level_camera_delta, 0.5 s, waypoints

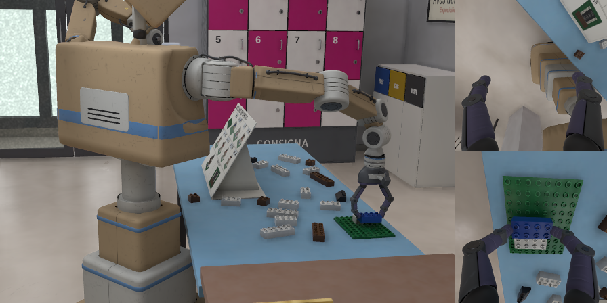R 432 582 1571, -1 100 -1, -98 -1 -17, 56, tips 0 -36 145, 0 37 146. L -265 333 1959, 0 100 0, 80 0 -60, 126, tips 0 75 146, 0 -74 147. Base. Camera 629, 0 24 97, 100 -1 0

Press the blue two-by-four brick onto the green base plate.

R500510502501500499486t500534487i500448476 L500500500500500500500 B500500500
